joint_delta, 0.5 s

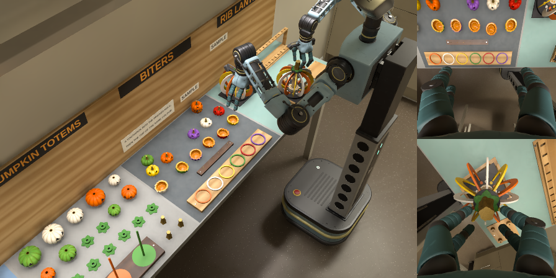R joints 107 31 -107 122 98 -76 117, 350 -59 199, 0 -1 -100, 88 -48 1, 46, tips 19 -31 131, 19 31 131, -19 30 131, -19 -30 131. L joints -61 83 88 112 98 -116 107, 338 458 339, 0 0 -100, 0 -100 0, 112, tips 19 66 131, 19 -66 131, -19 -66 131, -19 66 131. Torso joints 739. Base. Camera -385 1499 1514, 44 -50 -75, -76 -64 -2

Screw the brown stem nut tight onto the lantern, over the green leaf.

R565574544518583438443499t500500500i500500500m500499500r500501500 L501501501500501498502500 T499 B500500500
